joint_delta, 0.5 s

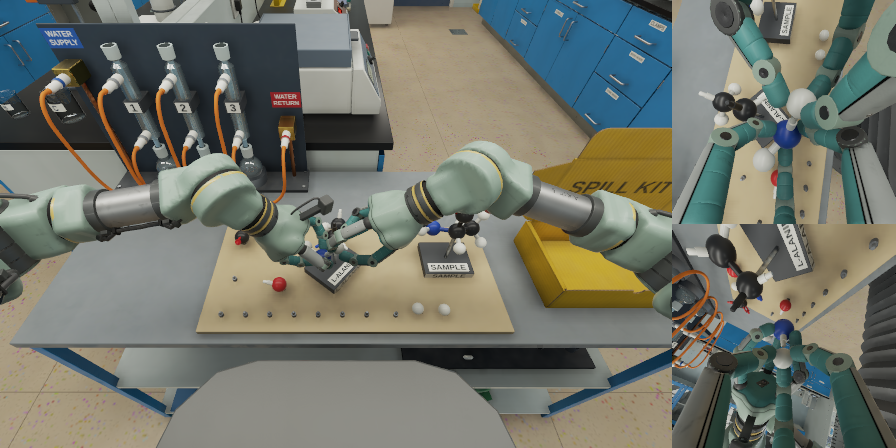R joints 67 41 -70 119 -111 66 57, 435 -7 957, 5 73 -68, -100 5 -2, 18, tips 0 -18 146, 15 8 146, -13 8 146. L joints 73 39 -81 122 -130 75 -80, 449 32 912, 18 -51 -84, -80 -57 18, 25, tips 0 25 146, 17 -8 144, -17 -8 145. Torso joints 353. Base. Head 0 48. Camera 105 0 1386, 66 0 -75, 0 -100 0

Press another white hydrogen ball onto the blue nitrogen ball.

R484489494488489486497485t500509496i489493494m512495494 L500500500500500500500485t500475488i473515480m528517478 B500500500
